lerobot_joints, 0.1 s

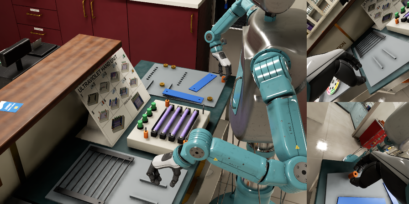R joints 64 85 -115 78 128 -68 -156, 171 -531 44, 0 0 -100, -60 80 0, 25, tips 15 26 124, 23 67 125, 7 67 125. L joints -24 48 36 124 62 -72 -5, 349 440 203, 0 0 -100, -98 18 0, 30, tips 15 -24 124, 23 -69 125, 7 -70 125. Torso joints 360. Base. Camera 227 1266 1070, 15 -81 -56, -99 -17 -2
{"right_j1.pos": 64.1, "right_j2.pos": 85.0, "right_j3.pos": -114.7, "right_j4.pos": 77.6, "right_j5.pos": 127.7, "right_j6.pos": -67.8, "right_j7.pos": -156.5, "right_grip.pos": 26, "right_thumb_x.pos": 15.0, "right_thumb_y.pos": 26.5, "right_thumb_z.pos": 124.3, "right_index_x.pos": 23.4, "right_index_y.pos": 66.7, "right_index_z.pos": 125.1, "right_middle_x.pos": 6.6, "right_middle_y.pos": 67.0, "right_middle_z.pos": 124.7, "left_j1.pos": -23.6, "left_j2.pos": 47.6, "left_j3.pos": 36.1, "left_j4.pos": 124.2, "left_j5.pos": 61.9, "left_j6.pos": -72.3, "left_j7.pos": -4.9, "left_grip.pos": 31, "left_thumb_x.pos": 14.8, "left_thumb_y.pos": -24.1, "left_thumb_z.pos": 124.3, "left_index_x.pos": 23.5, "left_index_y.pos": -68.9, "left_index_z.pos": 125.3, "left_middle_x.pos": 6.8, "left_middle_y.pos": -69.6, "left_middle_z.pos": 125.1, "t1.pos": 359.7, "forward.pos": 0.0, "left.pos": 0.0, "turn_left.pos": 0.0}

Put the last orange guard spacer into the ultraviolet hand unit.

{"right_j1.pos": 63.2, "right_j2.pos": 84.0, "right_j3.pos": -115.0, "right_j4.pos": 76.5, "right_j5.pos": 128.6, "right_j6.pos": -67.0, "right_j7.pos": -157.3, "right_grip.pos": 18, "right_thumb_x.pos": 15.0, "right_thumb_y.pos": 31.4, "right_thumb_z.pos": 124.3, "right_index_x.pos": 23.4, "right_index_y.pos": 62.7, "right_index_z.pos": 125.1, "right_middle_x.pos": 6.6, "right_middle_y.pos": 63.0, "right_middle_z.pos": 124.7, "left_j1.pos": -23.7, "left_j2.pos": 47.6, "left_j3.pos": 36.1, "left_j4.pos": 124.2, "left_j5.pos": 61.9, "left_j6.pos": -72.3, "left_j7.pos": -4.9, "left_grip.pos": 31, "left_thumb_x.pos": 15.0, "left_thumb_y.pos": -24.8, "left_thumb_z.pos": 124.2, "left_index_x.pos": 23.4, "left_index_y.pos": -69.1, "left_index_z.pos": 125.2, "left_middle_x.pos": 6.8, "left_middle_y.pos": -69.6, "left_middle_z.pos": 125.1, "t1.pos": 359.7, "forward.pos": 0.0, "left.pos": 0.0, "turn_left.pos": 0.0}
